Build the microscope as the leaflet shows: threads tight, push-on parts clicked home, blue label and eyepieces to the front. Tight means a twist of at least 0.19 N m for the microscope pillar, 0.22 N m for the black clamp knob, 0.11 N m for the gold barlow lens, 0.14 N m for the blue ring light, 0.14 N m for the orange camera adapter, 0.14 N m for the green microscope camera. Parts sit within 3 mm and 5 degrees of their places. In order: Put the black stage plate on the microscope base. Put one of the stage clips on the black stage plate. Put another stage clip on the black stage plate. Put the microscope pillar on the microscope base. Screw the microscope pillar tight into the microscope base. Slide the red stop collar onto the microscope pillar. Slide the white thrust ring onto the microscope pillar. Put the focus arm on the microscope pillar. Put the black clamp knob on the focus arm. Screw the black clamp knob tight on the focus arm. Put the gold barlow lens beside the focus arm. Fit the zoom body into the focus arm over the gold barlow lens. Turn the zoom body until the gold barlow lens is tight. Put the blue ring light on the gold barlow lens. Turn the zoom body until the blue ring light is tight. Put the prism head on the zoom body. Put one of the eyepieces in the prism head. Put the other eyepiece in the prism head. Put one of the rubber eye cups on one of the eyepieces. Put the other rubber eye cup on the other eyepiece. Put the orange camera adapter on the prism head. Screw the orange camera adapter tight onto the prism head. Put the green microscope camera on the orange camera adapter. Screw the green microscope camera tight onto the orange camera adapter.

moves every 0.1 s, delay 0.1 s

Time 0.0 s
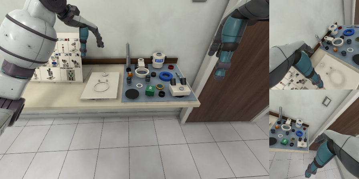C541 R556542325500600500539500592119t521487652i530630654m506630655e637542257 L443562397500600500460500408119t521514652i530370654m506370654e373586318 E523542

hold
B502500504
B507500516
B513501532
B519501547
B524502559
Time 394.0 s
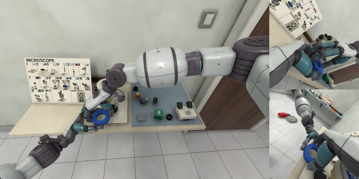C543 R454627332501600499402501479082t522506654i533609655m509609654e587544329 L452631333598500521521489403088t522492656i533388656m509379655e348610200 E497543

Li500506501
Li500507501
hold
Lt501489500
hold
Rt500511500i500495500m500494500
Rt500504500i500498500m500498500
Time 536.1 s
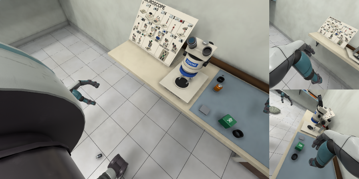C558 R632606282501600500447500585048t521524653i534592655m509592654e635569153 L437649332581558502505496400100t521502653i534382655m509382655e337567221 E543558

R498503445499506501500e483469441 L479542479500494513500e477455564
R498503446499506501500 L479542477499494514500e485469558
R499502446500506500500 L480541475498495514500
R498505445500506500500 L480540472497495514500
R499503445500506500500 L482538471497495515500
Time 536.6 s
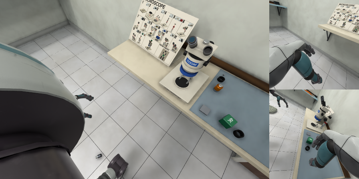C558 R631606252501600500457500590048t521524653i534592655m509592654e625550120 L425671319565575510517498401100t521502653i534382655m509382655e329551243 E543558

R498504445500506501500 L483539470497495515500
R498504446500506501500 L483538470496496515500
R498504445500506501500 L484536468496496515500
R498504445500506501500 L485535467496497516500e505522500
R498504445500506500500e462457476 L486535466495497516500e506524495
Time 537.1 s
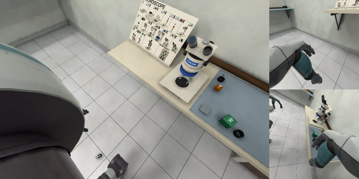C558 R630608223500600500468500595048t521524653i534592655m509592654e607519098 L415692303542590510526499403100t521502653i534382655m509382655e329557249 E543558

R498504445500506500500 L486535466494496516500
R497504445499506500500 L485535465495496516500
R497504448499506501500 L486535465495497516500
R499503466 L487535466495497515500
L487533469495497514500
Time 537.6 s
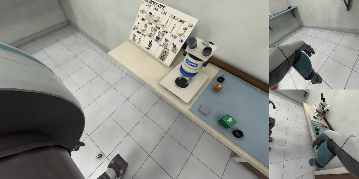C558 R628611194500600500479500598048t521524653i534592655m509592654e586501086 L406713284514599505533500405100t521502653i534382655m509382655e334572242 E543558

R501501500499500500500 L492521479496497510500
L498508492
hold
hold
hold
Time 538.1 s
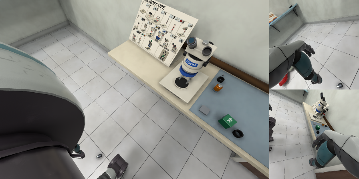C558 R628611191500600500481500598048t521524653i534592655m509592654e584500085 L401722275500600500536500407100t521502653i534382655m509382655e338581236 E543558

R500500500
hold
Lt500501500i499498500m499505499
Lt500504500i495494500m498524491
Lt500508499i492491499m498552470
Lt500509498i492492498m500551452
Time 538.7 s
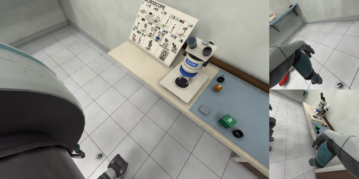C558 R628611191500600500480500598048t521524653i534592655m509592654e584500085 L401722275500600500536500407096t521505653i530377655m508401649e338581237 E543558

Lt500507499i493495499m501532452
Lm501512471
hold
Lm500502496
hold
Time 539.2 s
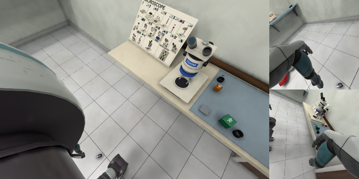C558 R628611191500600500480500598048t521524653i534592655m509592654e584500085 L401722275500600500536500407085t521514652i522372653m508446595e338581237 E543558

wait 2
R500501500 L499501500
R500503500e500505499 L499503500e500502499
R500507500e499509499 L499507499e500506499
R500512500e499513500 L499511499e501510500
R500515499e499516500 L500514499e501513500
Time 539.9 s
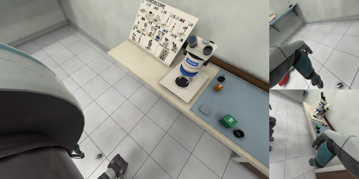C558 R628611190500600500480500598048t521524653i534592655m509592654e583500085 L401722274500600500536500407084t521514652i522372653m508446593e338580236 E543558

R500518499e500518501 L500517500e502516500
R500522500e501519501 L500522500e503519500
R500524500e503520502 L500524500e504521499
R500522500e502518502 L500521500e503519499
R500520500e501518502 L500520499e502518500
